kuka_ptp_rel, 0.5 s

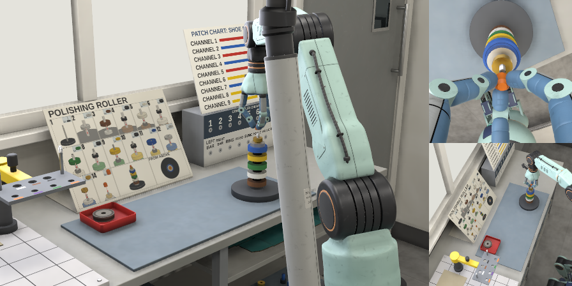R joints 27 23 69 5 79 117, 488 -241 1019, -1 0 -100, -82 -58 1, 10, tips 0 -12 146, 13 8 146, -10 6 146. Torso joints 163. Base. Camera -673 877 1457, 74 -61 -29, -64 -77 0

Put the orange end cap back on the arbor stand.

PTP_REL {A1 0.18, A2 0.26, A3 0.10, A4 0.56, A5 -0.41, A6 0.19}
GRIP(0.0)
